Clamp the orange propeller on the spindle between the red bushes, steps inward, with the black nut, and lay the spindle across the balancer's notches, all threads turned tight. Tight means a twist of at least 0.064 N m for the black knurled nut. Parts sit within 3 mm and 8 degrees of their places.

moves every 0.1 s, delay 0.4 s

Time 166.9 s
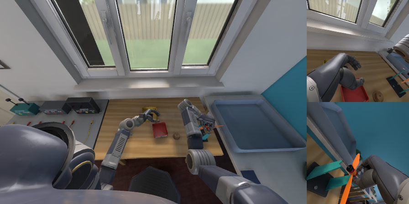C551 R590660320530580448594466502005t515533624i516559626m507545563r490543556l478542551e546623268 L507657341582558498497500400032t515477624i524430625m506430625r490460566l479461560e444633241

R500505500
R500503499
R500502498
hold
R500500499
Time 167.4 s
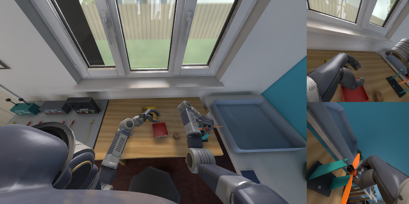C551 R590665321530579447594466502005t515532624i516559626m507545563r490543556l478542551e546622269 L507657341582558498497500400032t515477624i524430625m506430625r490460566l479461560e444633241

hold
hold
Rt502516495i503482493
Rt501506498i501494498
Rt500499500i500501500
Rt500498500i500502500
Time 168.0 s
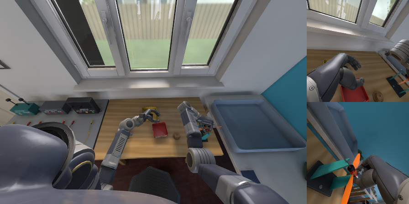C551 R590666321530580447594466502005t515533624i516559626m507545563r490543556l478542551e546622269 L507657341582558498497500400032t515477624i524430625m506430625r490460566l479461560e444633241

Rt500497500i500503500
Rt500496500i499503500
Rt500494500i499507499m500498503r500498503l501498502
Rt500496500m500497505l501497504
Ri500504500m499500506r500498507l500499504
Rm499500506r500500504l500499503
Rm500501505r500500503
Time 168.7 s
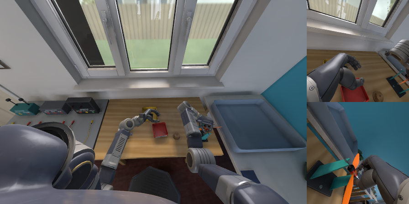C551 R590666321530580447594466502012t515528624i515564626m507545563r490543556l478542551e546622269 L507657341582558498497500400032t515477624i524430625m506430625r490460566l479461560e444633241

Ri500499500m500500504r500500502l500500502
Rr500500502l501500502
Rm500500502r500500502
R500498499r500500502l501500502
R498493499
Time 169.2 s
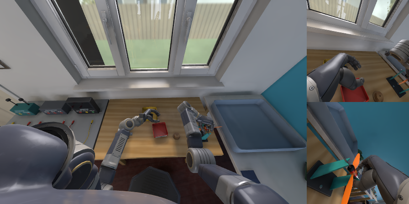C551 R590666321530580447594466502016t515525624i515570626m506543571r490541562l478539556e546622269 L507657341582558498497500400032t515477624i524430625m506430625r490460566l479461560e444633241

R496488499l500500502
R494483499
R493479498
R492477498
R493478499e492499501
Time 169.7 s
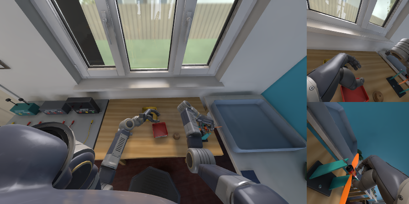C551 R589663321530580447594466502016t515525624i515569626m507543574r490541566l479539559e546622269 L507657341582558498497500400032t515477624i524430625m506430625r490460566l479461560e444633241

R494479499e488498502
R495482499e489497502
R498489499
hold
hold
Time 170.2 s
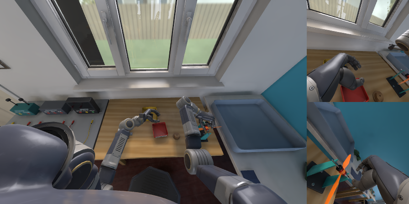C551 R586651320530580447594466502016t515525624i515569626m507543574r490541566l479539560e542622268 L507657341582558498497500400032t515477624i524430625m506430625r490460566l479461560e444633241

R500500499
hold
hold
hold
hold
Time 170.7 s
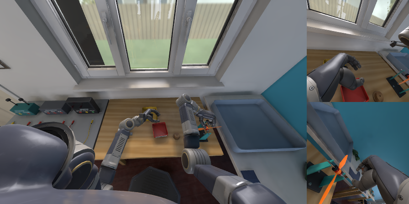C551 R585649320530580447594466502016t515525624i515569626m507543574r490541566l479539560e541622269 L507657341582558498497500400032t515477624i524430625m506430625r490460566l479461560e444633241

hold
hold
hold
hold
hold
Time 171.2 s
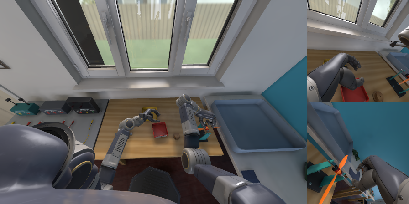C551 R585649321530580447594466502016t515525624i515569626m507543574r490541566l479539560e541622269 L507657341582558498497500400032t515477624i524430625m506430625r490460566l479461560e444633241

done
